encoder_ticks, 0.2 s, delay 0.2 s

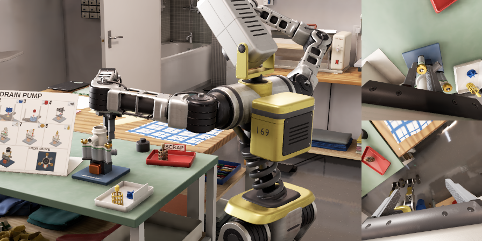R joints 144 63 -111 95 -63 115 -146, 370 -350 359, 0 0 -100, 0 -100 0, 110. L joints 95 30 -94 72 -86 92 -57, 541 186 135, -2 3 -100, -99 15 3, 23. Torso joints 445. Base. Camera -962 1222 704, 71 -65 -27, -68 -74 0
3685,2761,783,3129,1330,3356,385,110,3131,2393,978,2867,1071,3096,1395,23,445,0,0,2048

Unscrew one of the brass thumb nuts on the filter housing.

3686,2760,783,3129,1331,3357,386,110,3140,2395,965,2873,1071,3094,1993,0,445,0,0,2048
